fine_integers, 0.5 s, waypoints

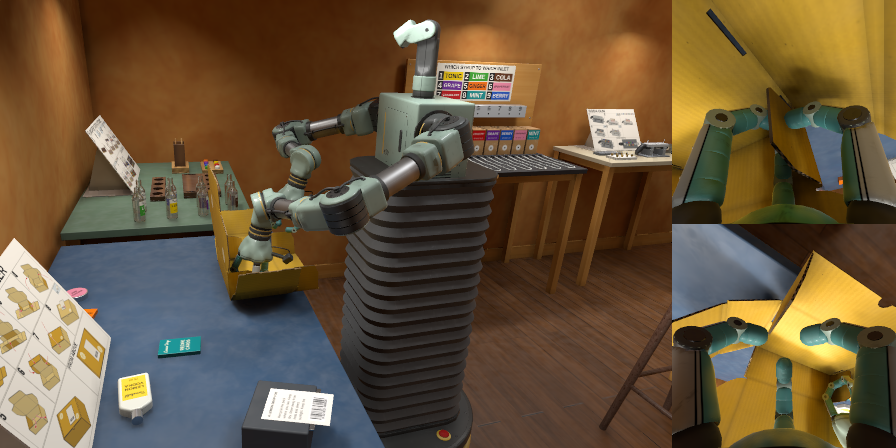R 412 -141 98, 34 1 -94, -1 100 0, 36, tips 0 -26 132, 22 13 132, -22 13 132. L 546 105 30, 21 0 -98, -2 100 0, 0, tips 0 10 131, 4 -5 132, -6 -5 132. Base. Camera 692 1283 660, -29 -89 -35, -95 30 5
41156,-14074,9817,-200,27934,58,3552,0,-2597,13243,2212,1307,13238,-2208,1299,13223,54628,10515,3010,-303,29291,-22,24,0,968,13144,435,-545,13187,-582,-505,13211,0,0,0

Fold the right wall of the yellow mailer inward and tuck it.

41902,-14681,7475,-585,27903,106,2612,0,-2196,13193,1862,1057,13138,-1908,1099,13123,54561,10506,2717,-279,29354,-18,922,0,-620,11871,-1323,745,11185,1387,842,11191,0,0,0
